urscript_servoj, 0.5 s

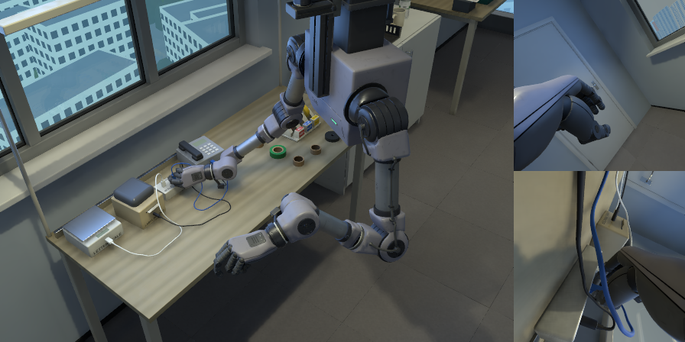R joints -5 24 55 -145 -28 98, 478 -485 57, 54 -81 -24, 84 54 8, 9, tips 13 35 124, 21 58 126, 5 60 125, -12 42 57, -28 39 52. L joints -4 17 135 6 -62 14, 495 311 362, 51 -1 -86, -86 -1 -51, 29, tips 15 -25 124, 22 -69 125, 5 -69 125, -11 -40 66, -27 -38 59. Torso joints 551. Base. Camera 693 1142 1339, -25 -74 -62, -93 36 -4
servoj([-0.0806, 0.4215, 0.9631, -2.5325, -0.4814, 1.7131]) # right
rq_move(230) # right
set_thumb([0.013, 0.035, 0.124]) # right
set_index([0.021, 0.058, 0.126]) # right
set_middle([0.005, 0.060, 0.125]) # right
set_ring([-0.012, 0.042, 0.057]) # right
set_little([-0.028, 0.039, 0.052]) # right
servoj([-0.0694, 0.2912, 2.3501, 0.1024, -1.0867, 0.2400]) # left
rq_move(178) # left
set_thumb([0.015, -0.025, 0.124]) # left
set_index([0.022, -0.069, 0.125]) # left
set_middle([0.005, -0.069, 0.125]) # left
set_ring([-0.011, -0.040, 0.066]) # left
set_little([-0.027, -0.038, 0.059]) # left
set_torso([0.551])
set_base([0.000, 0.000, 0.0000])

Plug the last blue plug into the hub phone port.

servoj([-0.0811, 0.4210, 0.9663, -2.5289, -0.4838, 1.7022]) # right
rq_move(172) # right
set_thumb([0.015, 0.024, 0.124]) # right
set_index([0.023, 0.070, 0.125]) # right
set_middle([0.005, 0.069, 0.125]) # right
set_ring([-0.012, 0.040, 0.065]) # right
set_little([-0.027, 0.037, 0.060]) # right
set_ring([-0.012, -0.040, 0.066]) # left
set_little([-0.027, -0.037, 0.059]) # left
set_base([0.000, 0.000, -0.0003])
